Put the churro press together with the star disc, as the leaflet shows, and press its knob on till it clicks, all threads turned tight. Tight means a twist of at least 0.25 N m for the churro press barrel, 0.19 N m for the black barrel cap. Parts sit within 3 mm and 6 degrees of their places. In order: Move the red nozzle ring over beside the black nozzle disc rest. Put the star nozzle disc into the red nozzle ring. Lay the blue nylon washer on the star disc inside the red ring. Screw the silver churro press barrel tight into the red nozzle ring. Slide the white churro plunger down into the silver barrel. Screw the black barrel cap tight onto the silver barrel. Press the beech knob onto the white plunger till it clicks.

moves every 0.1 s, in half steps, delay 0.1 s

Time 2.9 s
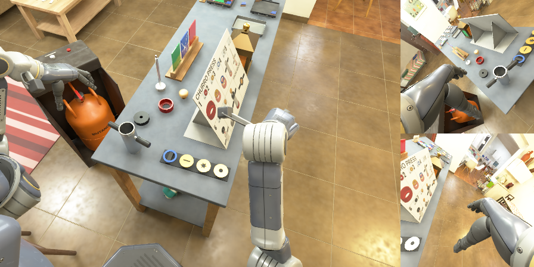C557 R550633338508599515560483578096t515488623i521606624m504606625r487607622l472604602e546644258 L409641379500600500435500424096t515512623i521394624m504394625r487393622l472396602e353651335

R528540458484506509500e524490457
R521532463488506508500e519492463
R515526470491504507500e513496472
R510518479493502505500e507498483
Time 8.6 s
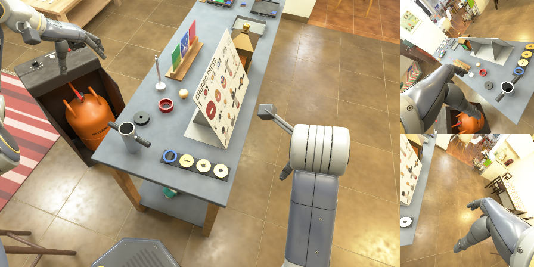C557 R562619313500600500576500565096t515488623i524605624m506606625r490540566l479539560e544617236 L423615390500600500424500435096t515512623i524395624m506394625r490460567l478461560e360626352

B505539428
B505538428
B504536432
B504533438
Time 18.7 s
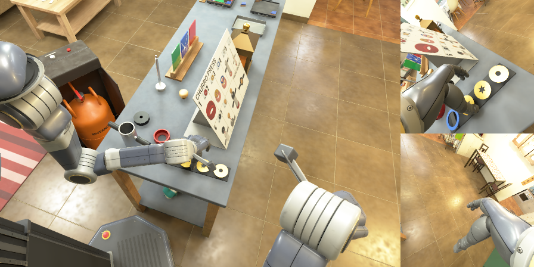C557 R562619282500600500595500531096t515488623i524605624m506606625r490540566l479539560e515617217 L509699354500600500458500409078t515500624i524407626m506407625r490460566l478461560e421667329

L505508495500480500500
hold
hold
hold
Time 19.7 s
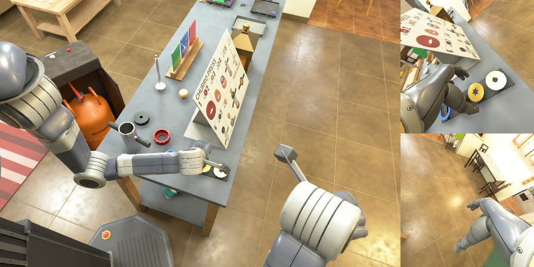C557 R562619282500600500595500531096t515488623i524605624m506606625r490540566l479539560e515617217 L510701353500600500470500404078t515500624i524407626m506407625r490460566l478461560e424667328

hold
L500518500t500495500i500504500m500505500
L502534500498498500500
L500536500t500495500m500505500
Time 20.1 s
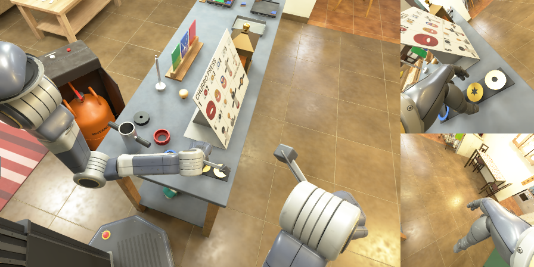C557 R562619282500600500595500531096t515488623i524605624m506606625r490540566l479539560e515617217 L510705353500600500471500404072t515497624i524410626m506411625r490460566l478461560e424667328

L500530500500500500500t500495500i500504500m500505500
L498518500t500495500m500505500
L498506500i500504500m500505500
Lt500496500i500504500m500505500
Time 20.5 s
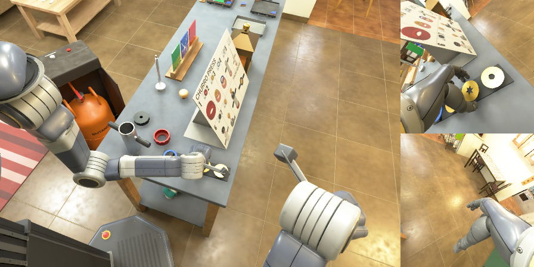C557 R562619282500600500595500531096t515488623i524605624m506606625r490540566l479539560e515617217 L510710353500600500471500404062t515491624i524414626m506416625r490460566l478461560e423667328

Lt500496500i500504500m500505500
Lt500496500i500504500m500505500
L498498500t500496500i500505500m500505500
Lt500496500i500505500m500505500
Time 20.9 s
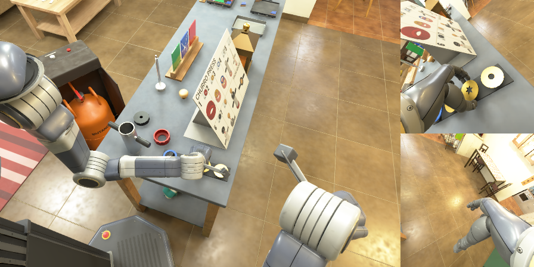C557 R562619282500600500595500531096t515488623i524605624m506606625r490540566l479539560e515617217 L510710353500600500471500404053t515488624i524419626m506422626r490460566l478461560e423667328

Lt500501500i500505500m500500499
Li500505500
Lt500499500i500501500m500502500
Lt500492500i500502500m500504500r500500499l501500499
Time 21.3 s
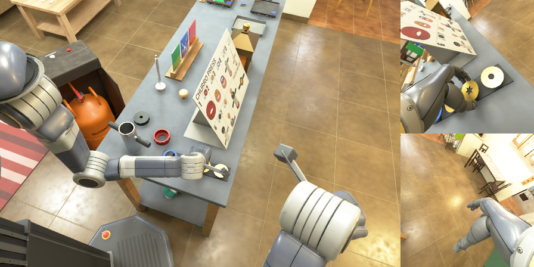C557 R562619282500600500595500531096t515488623i524605624m506606625r490540566l479539560e515617217 L510710353500600500471500404052t515490624i524423626m506422625r490460566l478461560e423667328

Lt500487499i499503499m500506499r500500497l501500497
Lt501486499i499505499m500506499
Lr500500497
L498496500i500506499m500507498r500500497l501500498
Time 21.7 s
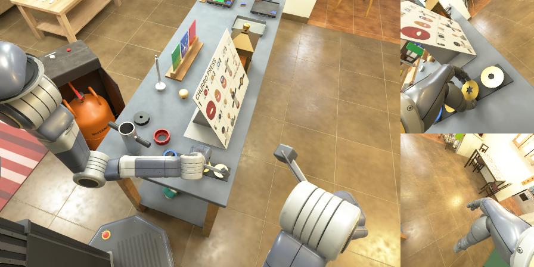C557 R562619282500600500595500531096t515488623i524605624m506606625r490540566l479539560e515617217 L510710353500600500471500404049t515487625i524423625m506423625r490460563l479461557e423667328

L498484500l501499498
L495470503r500500497l500500498
L482464511500498500500m500506499r500500497l500500498
L465464524500496500500
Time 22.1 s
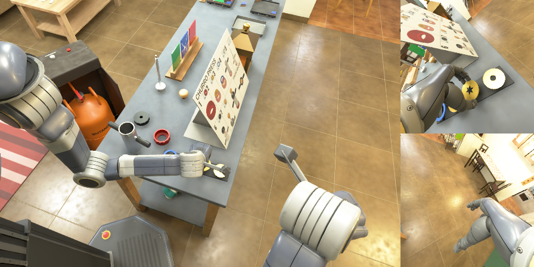C557 R562619282500600500595500531096t515488623i524605624m506606625r490540566l479539560e515617217 L509704354500600500472500404049t516487625i524423625m506424625r490460560l479460554e423667328

L444470541500496500500r500499497l500499498
L425480556500496500500
L412488566500494500500
L405490571500494500500t500487498r500499499l500499499
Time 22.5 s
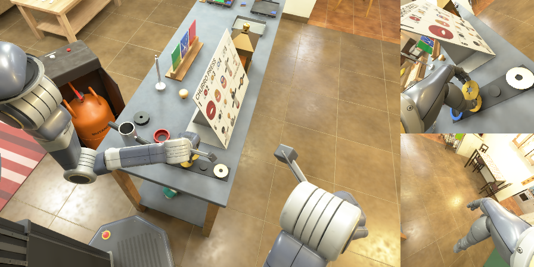C557 R562619282500600500595500531096t515488623i524605624m506606625r490540566l479539560e515617217 L494700365500600500475500403049t516487625i524423625m506424625r490459557l478459552e410667333

L402492572500494500500
L405496569500494500500
L416500561500494500500r499499499l500499499
L430502551500494500500
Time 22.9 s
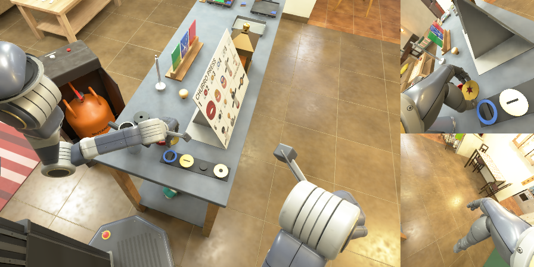C557 R562619283500600500595500531096t515488623i524605624m506606625r490540566l479539560e515617217 L474699380500600499479499402049t516487624i524423625m506424625r490458557l478458551e393665336

L449508536
L468514523502498500500
L484510511
L493504503500498500500
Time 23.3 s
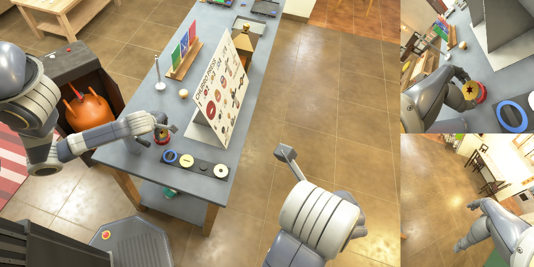C557 R562619283500600500595500531096t515488623i524605624m506606625r490540566l479539560e515617217 L466701386500600500481500402049t516487624i524423625m506424625r490458556l478458551e387663335

hold
hold
L500498498
hold
L498502500
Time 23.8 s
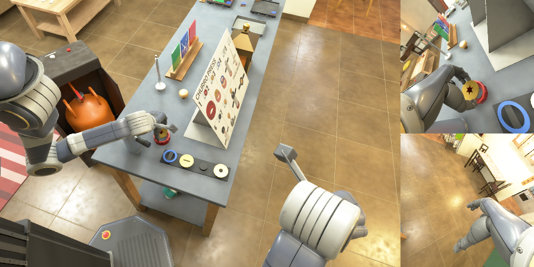C557 R562619283500600500595500531096t515488623i524605624m506606625r490540566l479539560e515617217 L467701386500600500482500402049t516487624i524423625m506424625r490458556l478458551e387663335

L498510500
L498514500
L498514500
L498510500
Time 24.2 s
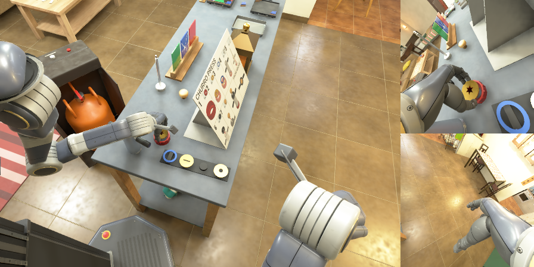C557 R562619283500600500595500531096t515488623i524605624m506606625r490540566l479539560e515617217 L467703386500600499482500402049t516487624i524423625m506424625r490458556l478458551e387663335

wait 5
L498498498
hold
hold
hold
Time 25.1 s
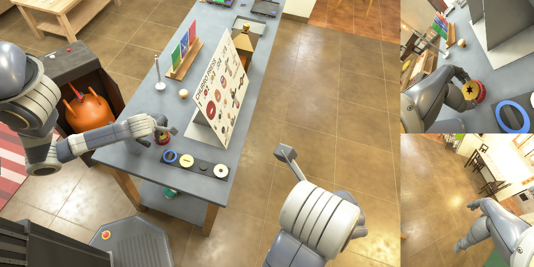C557 R562619283500600500595500531096t515488623i524605624m506606625r490540566l479539560e515617217 L467705386500600500482500402049t516487624i524423625m506424625r490458556l478458551e386662335

L498500500500502500500t500494500i499503500m500504499
Lt501500500i500501500m500501500
L498500500500502500500t500501500i500498500m500498500
L498496500500502500500t500502500i500497500m500497500
L498482498t500503500i500496500m500496500
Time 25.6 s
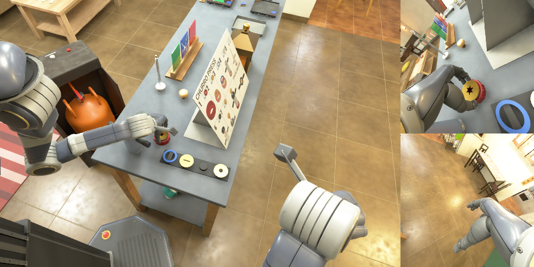C557 R562619283500600500595500531096t515488623i524605624m506606625r490540566l479539560e515617217 L467705386500600500480500402052t516489624i524421625m506422626r490458556l478458551e386662336

L498466498500504500500t500507500i500492500m500491500r500501502l500501501
L501448496500520500500t499511500i500487500m500486500r501503503l501502504
L501436492500540500500r500501506l500501503
L505440485500560500500t499505500l501502505
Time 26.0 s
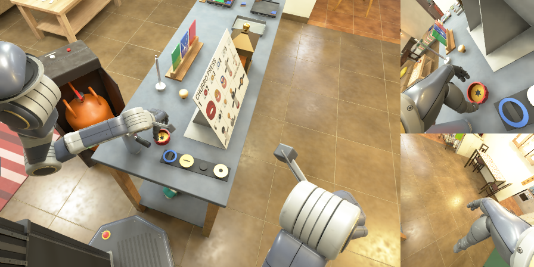C557 R562619283500600500595500531096t515488623i524605624m506606625r490540566l479539560e515617217 L467696386500600499470499405072t515497625i524411626m506411626r490460558l478459553e386662335

L508454479500574500500t500501500r500500503l500500503
L511468473500582498500r500500502l500500503e466482521
L511478469500586498500r500500502l500500502e469482529
L512486466500586500500r500500502e482488535
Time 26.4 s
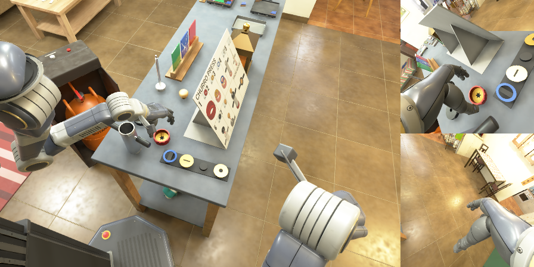C557 R562619282500600500595500531096t515488623i524605624m506606625r490540566l479539560e515617217 L469687381500600500423500436078t515500625i524407625m506407626r490460563l478460557e380659338

L514492464500588500500r500500502e495492540
L514498464500588500500r500500502l501500501e506496548
L514502464500588498500e515498553
L514508464498588498500e524498561
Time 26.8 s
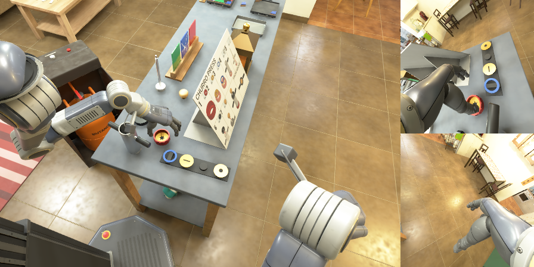C557 R562619283500600500595500531096t515488623i524605624m506606625r490540566l479539560e515617217 L473686372499600500400499505078t515500625i524407625m506407626r490460565l479460559e379657350

L512514466498588500500l500501501
L512522468500586500500
L511530471500584498500
L508542477500574498500
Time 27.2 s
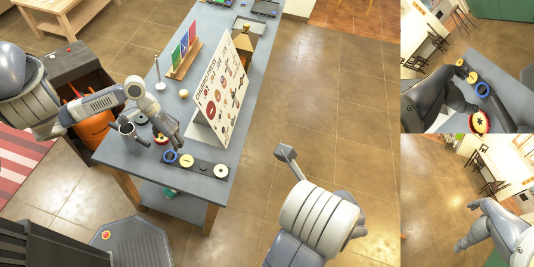C557 R562619283500600500595500531096t515488623i524605624m506606625r490540566l479539560e515617217 L476691366500600500424500565078t515500625i524407625m506407626r490460566l478461560e386655365

L505550485500560500500
L502546490500540500500
L499536494500522498500
L496520497500510498500
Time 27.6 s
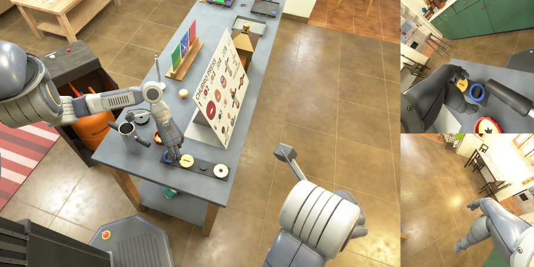C557 R562619283500600500595500531096t515488623i524605624m506606625r490540566l479539560e515617217 L477700364500600500449500586078t515500625i524407625m506407626r490460566l478461560e392653372

L496506497500502500500
hold
hold
L500516498t500497500i500504500m500504500
